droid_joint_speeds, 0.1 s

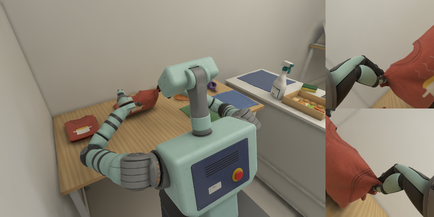R joints 64 45 -26 96 38 -56 51, 730 -156 941, 61 17 -77, 74 22 64, 0, tips 13 32 105, 18 43 106, 3 37 105. L joints 73 40 -38 101 26 -80 82, 713 104 963, 67 -4 -74, -74 4 -67, 0, tips 12 -31 105, 18 -43 106, 3 -39 106. Torso joints 129. Base. Camera -272 338 1523, 74 -38 -55, -48 -88 -4

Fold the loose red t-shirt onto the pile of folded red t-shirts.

[0.17, -0.07, -0.07, -0.35, 0.02, 0.21, -0.17, 1.00, 0.000, 0.000, 0.000, 0.000, 0.000, 0.000, 0.000, 0.000, 0.000, 0.11, -0.03, -0.04, -0.29, -0.04, 0.25, -0.10, 1.00, 0.000, 0.000, 0.000, 0.000, 0.000, 0.000, 0.000, 0.000, 0.000, 0.000, -0.067, 0.000, 0.00]
